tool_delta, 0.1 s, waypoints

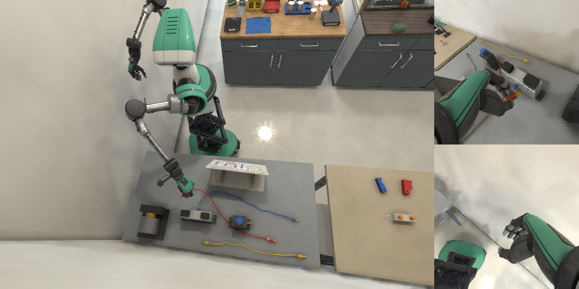R -595 942 947, 27 96 -8, -96 27 -7, 29, tips 15 25 124, 21 69 126, 4 69 125, -12 70 122, -28 72 109. L -318 1153 236, -23 95 -20, -82 -8 57, 11, tips 16 -32 124, 24 -58 125, 6 -59 125, -10 -42 56, -22 -42 51. Base. Camera 1355, -10 90 42, 99 11 0

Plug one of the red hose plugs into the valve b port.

R500500500499499499499t500500500i500500500m500499500r500501500l500500500 L480499551507499473489t501493498i500503499m500504498r500500500l501501501 B500500500
